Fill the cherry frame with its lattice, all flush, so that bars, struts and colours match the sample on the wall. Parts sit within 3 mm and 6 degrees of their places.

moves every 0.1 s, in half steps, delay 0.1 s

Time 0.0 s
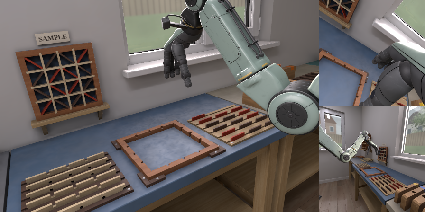C521 R512547428500600500462500592115t519487648i527625649m505626650r484626645e572552363

hold
Rm500498500
Ri497500500m500477498r500488501
Ri495500500m501448482r500451492
Ri493500499m502436455r502430465
Rm502453450r503440438
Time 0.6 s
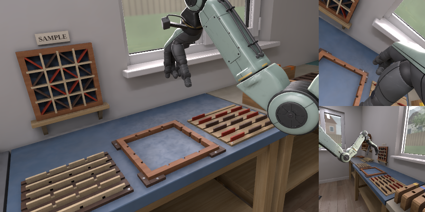C521 R512547428500600500462500592099t519487648i524624649m506586640r483592643e572552363

Rm502480464r504472445
hold
Rm500498492r500500491
Ri500501500m500499494r500500497
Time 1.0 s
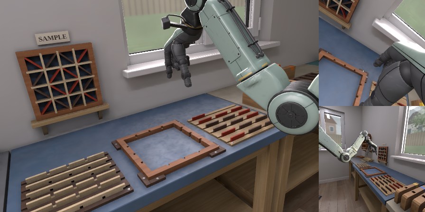C521 R512547428500600500462500592081t520487647i520621650m508553595r487548582e572552363

R486498492504498502500t500503501i500497500m500500496
R466494477510498507500t500507501i500494500
R442490462516498509500t500510501i500491500
R421486449518496508500t500511500i500490500
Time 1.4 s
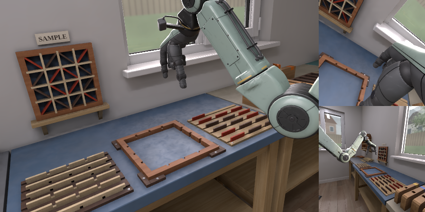C521 R507546426497600505461494592073t520492649i520616650m508552590r487548580e571553360

R410486445519494510500t500510500i500490500
R409484444519496510500t500510500i500489500
R410484445519496510500t500511500i500489500
R410484445519494510500t500511500i500489500
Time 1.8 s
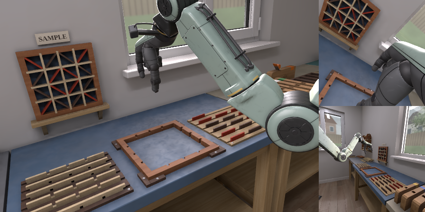C521 R487542414490598520459478588053t520505649i520602650m508553590r487548580e564553350

R416488447518494510500t500511500i500489500
R423488452517496511500t500510500i500489500
R441490464513498510500t500510500i500489500
R464492478507498505500t500510500i500489500
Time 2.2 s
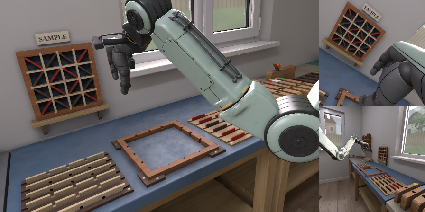C521 R468540404482593532458464583033t520518649i520588650m508553590r487548580e558552340

R482496490t500510500i501489500
Rt500510500i501494500
Rt500510500i501494500
R502500501502500501500t500504500i500499500
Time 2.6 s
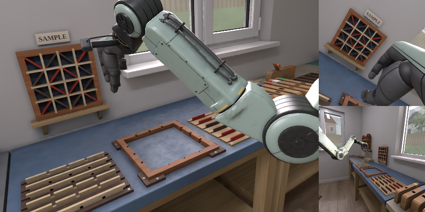C521 R464539402481592533458462582015t520530649i521577650m508553590r487548580e556551338

Rt500506498i501490498m500500498r500500499
Rt500501500i500498500m500500499r499500500
Rt500504500m500500501
R503500503m500500501r500500501 B500500501
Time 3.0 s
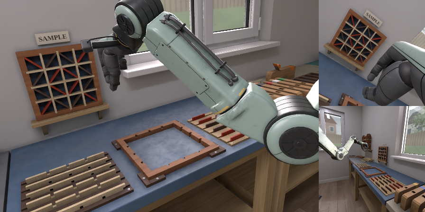C521 R465539402481592534458461582007t520536648i522572650m508553589r486548579e557551338

Rt500504499i500496499r501500500 B500500503
R502500505t500501500i500501500 B500500505
R504500506500502500500 B500500507
R505500509 B500500508
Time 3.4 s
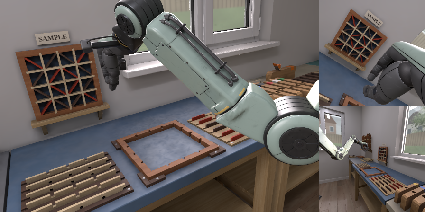C521 R464539401480592534457461582004t520539648i521572650m508553590r487548580e557551338

R508500512500502500500 B500500509
R512500518500502500500 B500500510
R513500521500504500500 B500500511
R514498523500504500500 B500500513
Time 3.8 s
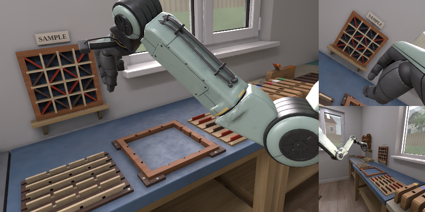C521 R463539399480592534456461581006t520538649i521574650m508553590r487548579e556551337

R515498526500504500500 B500500514
R517500527500506500500 B500500515
R520500530500506500500 B500500516
R520500535500506500500 B500500518
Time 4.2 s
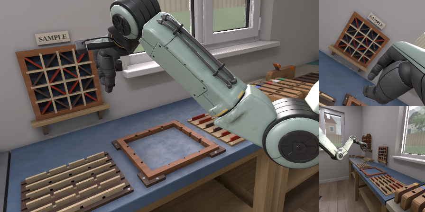C521 R462539398480592533456461581006t520538649i521574650m508553590r487548579e555551336

R521500537500506500500 B500500519
R522500540500506500500 B500500519
R525500543500508500500 B500500520
R527500544500508500500 B500500521
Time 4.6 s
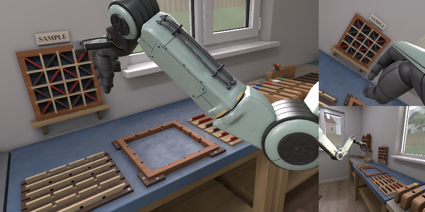C521 R461539396479592533455461581006t520538649i521574650m508553590r487548579e555552335

R529500545500508500500 B500500522
R528498547500508500500 B500500522
R529498549500508500500 B500500522
R530500552500508500500 B500500523
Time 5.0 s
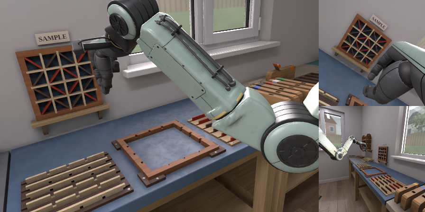C521 R461539395479592533455461580006t520538649i521574650m508553590r487548579e554552334

R530500552500510500500 B500500524
R530500552503510499500 B500500524
R531500554503510499500 B500500524
R533500555500510500500 B500500524
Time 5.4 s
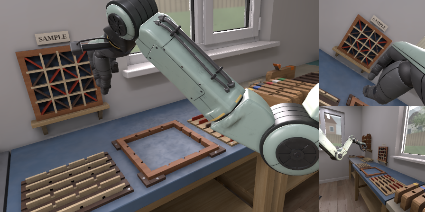C521 R460539394479592533454461580006t520538649i521574650m508553590r487548579e553553333

R533500555500510500500 B500500524
R532500557500508500500 B500500524
R532500557500508500500 B500500524
R531500554500510500500 B500500523
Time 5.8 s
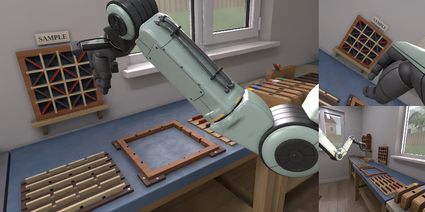C521 R460539394479592533454461580006t520538649i521574650m508553590r487548579e553553333

R532500553500510500500 B500500523
R531500554500510500500 B500500523
R530500552500510500500 B500500522
R530498552500510500500 B500500521
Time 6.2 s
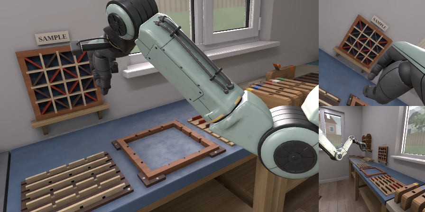C521 R460539394479592532454461580006t520538649i521574650m508553590r487548579e552553332

R530498552501508498500 B500500521
R529500549503508499500 B500500520
R527500548502508501500 B500500519
R526500546500508500500 B500500518
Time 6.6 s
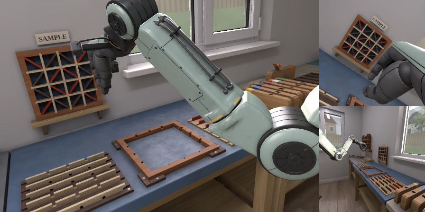C521 R460539394479592533454461580006t520538649i521574650m508553590r487548579e552554332

R525500543500508500500 B500500517
R525500543500508500500 B500500516
R522500540500506500500 B500500515
R521498537500506500500 B500500514
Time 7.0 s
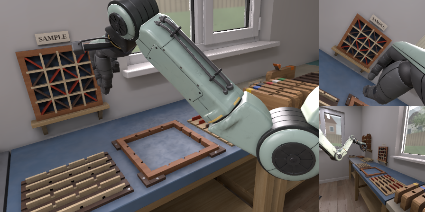C521 R461539395479592533455461580006t520538649i521574650m508553590r487548579e552554332

R520500535500506500500 B500500513
R519500532500506500500 B500500512
R518500529500506500500 B500500510
R516500529500506500500 B500500509
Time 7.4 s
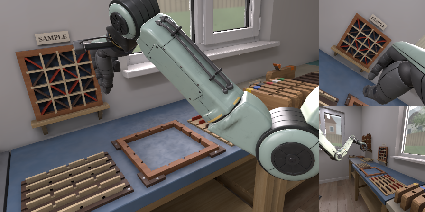C521 R461539396479592533455461581006t520538649i521574650m508553590r487548579e552554332

R515500526 B500500507
R511498520500504500500 B500500506
R510500517 B500500504
R507500514503502499500 B500500503
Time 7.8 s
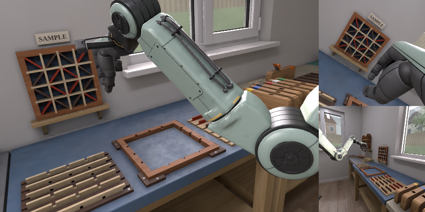C521 R462539398479592533456461581006t520538649i521574650m508553590r487548579e552554333

R508500512
R515500521500504500500 B501500501
R519500521 B502500502
R517500511500504500500 B504500505
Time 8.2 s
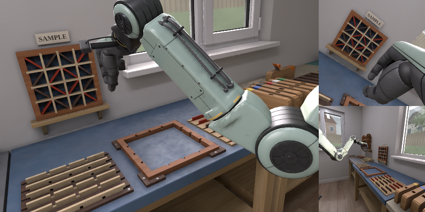C521 R464539401480592534457461582006t520538649i521574650m508553590r487548579e552554334

R517500505 B506500507
R519500501500502500500 B508500509
R526502505500502500500 B510500511
R531500509500504500500 B512500513
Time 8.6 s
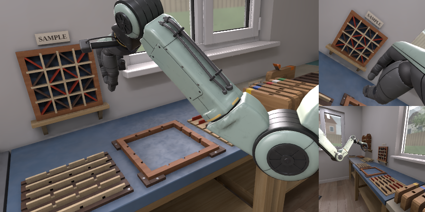C521 R464539400480592534457461581006t520538649i521574650m508553590r487548579e551556334

R534500512 B513500515
R539500515500504500500 B514500516
R543502516500506500500 B515500517
R547500518499508497500 B515500518
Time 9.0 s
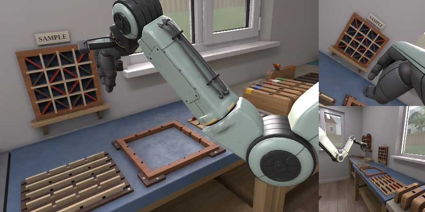C521 R462539398479592533456460581006t520538649i521574650m508553590r487548579e549558334

R548500520499508497500 B515500518
R549500523500506500500 B515500518
R548500525500506500500 B515500517
R546500526500508500500 B515500517
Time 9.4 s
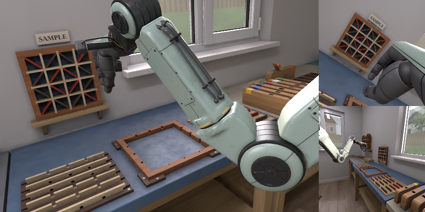C521 R462539397479592533456461581006t520538649i521574650m508553590r487548579e545562335

R544500525501506498500 B514500516
R542500524501506498500 B513500515
R539500521500506500500 B511500513
R536498522500506500500 B509500511
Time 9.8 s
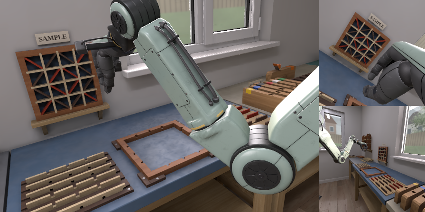C521 R462539398479592533456461581006t520538649i521574650m508553590r487548579e543563335

R530498521500506500500 B508500509
R525500519500506500500 B506500506
R517502516 B504500504
R512500512501502498500
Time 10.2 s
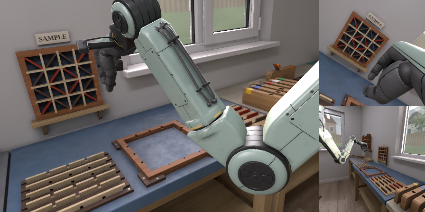C521 R463539400480592534457461581006t520538649i521574650m508553590r487548579e541565336

R509498508500502500500
R508498508500502500500
R506500507
hold
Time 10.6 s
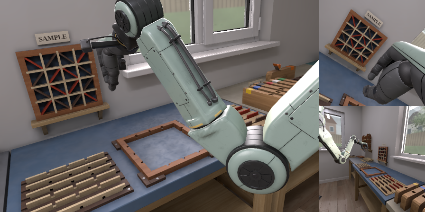C521 R464539401480592534458461582006t520538649i521574650m508553590r487548579e541565337

hold
hold
R487520501496500498500
R468542504491502496500
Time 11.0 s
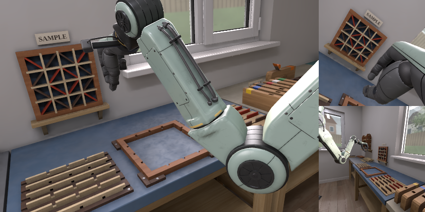C521 R463540402481592533457462582006t520538649i521574650m508553590r487548579e542565338

R451562508489504495500
R442576508489502495500
R440582507489502495500
R439582507489502495500
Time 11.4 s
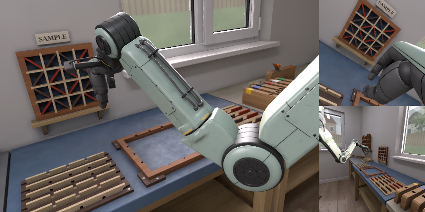C521 R453554403485595526458470586006t520538649i521574650m508553590r487548579e540564338

R439584507489502495500
R439584507489502495500
R437582506489502495500
R439582507489504495500
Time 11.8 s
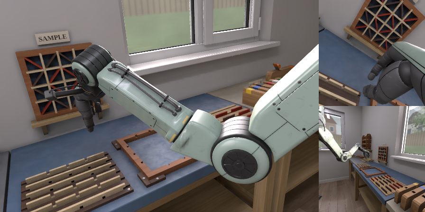C521 R440573404490598517458480589006t520538649i521574650m508553590r487548579e535560339

R443578506490504498500
R445572507492502499500
R451564508492500499500
R456556505492502499500
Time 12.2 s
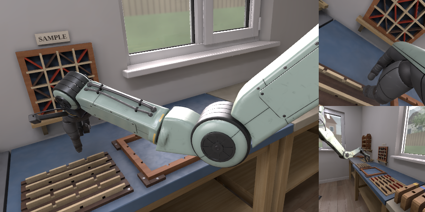C521 R427590406494599510460489591006t520538649i521574650m508553590r487548579e527553342

R461550505492502499500
R471536503
R484522502498500499500
R493508501
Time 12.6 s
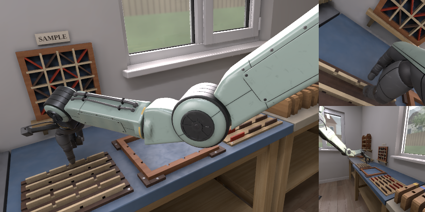C521 R420601406497600505461494592006t520538649i521574650m508553590r487548579e518543345

R497500501
hold
hold
R500510500
R499522502499500502500t500501500i500498500
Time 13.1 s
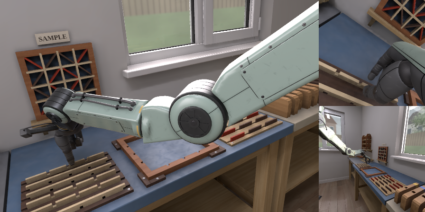C521 R420601407496600505461494592006t520538649i521574650m508553590r487548579e517542345

R499524502t500504500i500495500
R500518500
R500508500t499504500i500495500
Rt500504500i501495500
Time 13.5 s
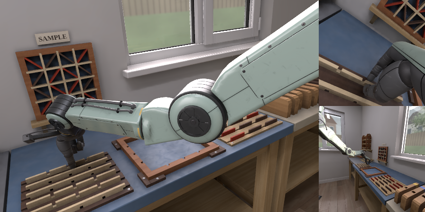C521 R420606407496600504461494592001t520541649i521570650m508553590r487548579e517542346

Rt500504500i501495500
Rt500501500i500498500
R500492500t501505498i501494498m500500499r500500499
R500480500t501510497i502490496m500499496r500500496
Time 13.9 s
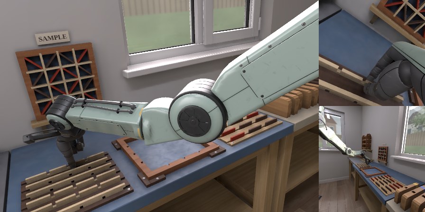C521 R420606407496600504461494592000t520543649i522567651m508553590r487548579e517542346

R500464500t501513496i502488495
R504454502t501512496m500500496r500500496
R519462510t501513496i502487496m500500496r500500497
R541476522m500500496r500500497
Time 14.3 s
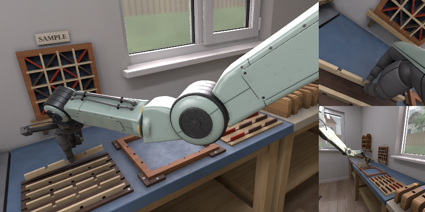C521 R420599407495600505461494592000t519544648i522566650m508552586r487548575e518543345

R564486534m500500496r500500497
R580490542m500500496r500501497
R587494546m500500496r499501497
R586496547499502502500
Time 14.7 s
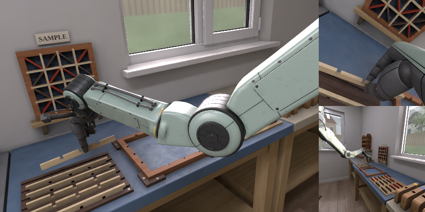C521 R433595414495600505461494592000t519544648i523566651m508552580r487549571e528552347

R585500547t502512496m500501497r500501498
R585502547
R586502547m500502498r500501498
R587504546
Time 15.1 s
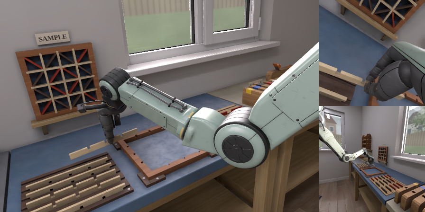C521 R452594424494600504461494592000t519544648i523566651m508553576r487550569e541561349

R585506545
R585506545498500499500
R585508547
R585510547500502500500
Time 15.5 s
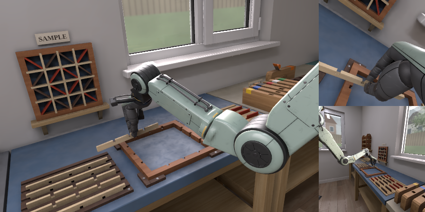C521 R472595434494600504461494592000t519544648i523566651m508554576r486551567e552566351

R578512542
R568514535
R548516525
R528514516
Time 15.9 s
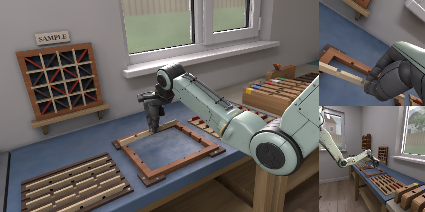C521 R489598443494600504462494592000t519544648i523566651m508554576r486551567e561569352

R512508507
hold
hold
hold
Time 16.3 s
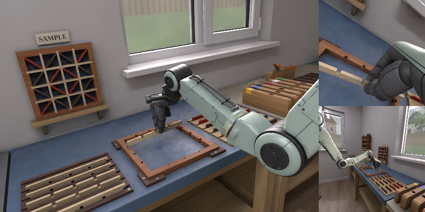C521 R493600445494600504462494592000t519544648i523566651m508554576r486551567e563569352

Rt503513496r500501500
hold
R501498498503504503500
R503496499505508504500
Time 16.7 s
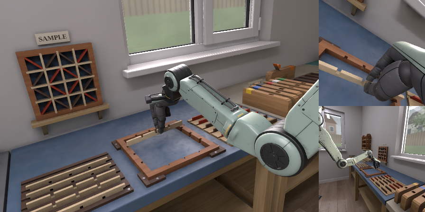C521 R493600445494600504463494593000t520544648i523566651m508554576r486551567e563569352

R503502499503506503500
R500506500
R500510500
R498508499501500498500
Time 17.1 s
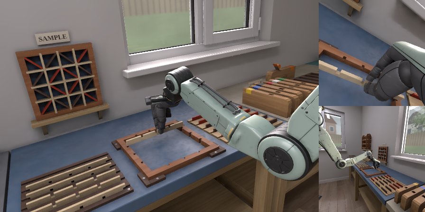C521 R493600445492599506466491594000t520544648i523566651m508554576r486552567e564570350

R496506498
R496504498
R499506497
R503510499498500504500
